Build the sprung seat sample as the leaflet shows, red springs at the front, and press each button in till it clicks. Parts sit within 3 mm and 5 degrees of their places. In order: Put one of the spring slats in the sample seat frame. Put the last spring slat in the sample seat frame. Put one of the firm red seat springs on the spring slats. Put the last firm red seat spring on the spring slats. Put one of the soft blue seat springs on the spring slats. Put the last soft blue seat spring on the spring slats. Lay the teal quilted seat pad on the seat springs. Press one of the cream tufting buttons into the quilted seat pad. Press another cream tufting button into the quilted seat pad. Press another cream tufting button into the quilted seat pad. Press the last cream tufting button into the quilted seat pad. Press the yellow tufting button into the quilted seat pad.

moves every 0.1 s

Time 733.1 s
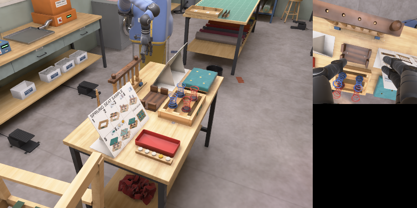C537 R481700675500600500529500596100t500438676i515560678m485560678e444612784

B489513489
B494507494
B498503497
B499505497
B498512494
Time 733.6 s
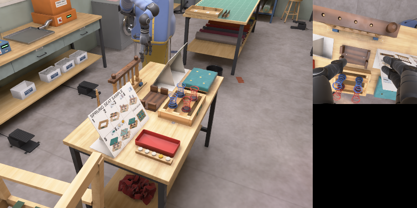C537 R479700677500600500531500595100t500438676i515560678m485560678e446612787

B498519489
B497525485
B496531482
B496537479
B496543476
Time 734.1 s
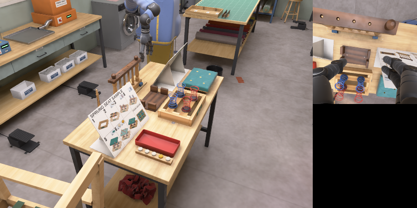C537 R481699676500600500537500593100t500438676i515560678m485560678e453612788

B495549472
B494554469
B494557468
B493561466
B493564463
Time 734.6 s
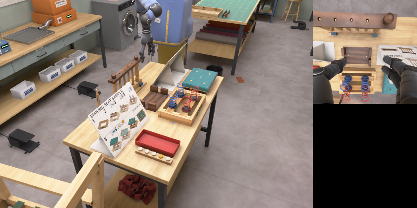C537 R482700674500600500548500588100t500438676i515560678m485560678e468612789

B493567462
B493569461
B493570460
B493570460
B493570461
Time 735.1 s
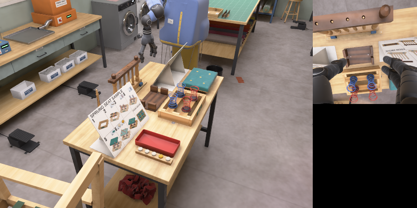C537 R484700671500600500561500580100t500438676i515560678m485560678e487612787

B493569461
B493567461
B493565463
B494562465
B494559467
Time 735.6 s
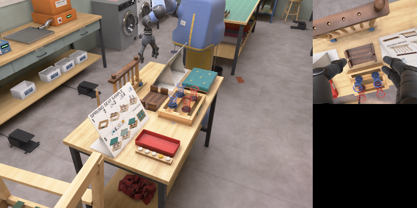C537 R485700668500600500571500570100t500438676i515560678m485560678e505612782

B494555469
B495550471
B495545474
B495540478
B496534481
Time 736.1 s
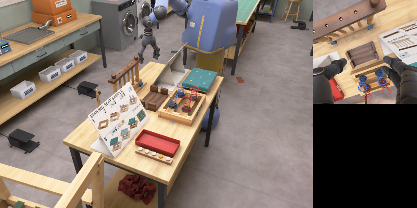C537 R486700666500600500578500562100t500438676i515560678m485560678e518612777

B497527484
B498521488
B498514492
B499507496
B499504498
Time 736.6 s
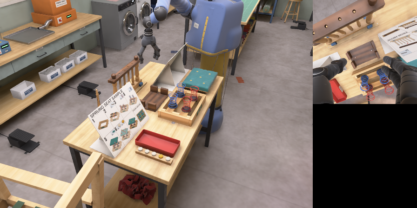C537 R486700665500600500581500559100t500438676i515560678m485560678e522612775

B497506495
B493512490
B489518485
B486525481
B483531476
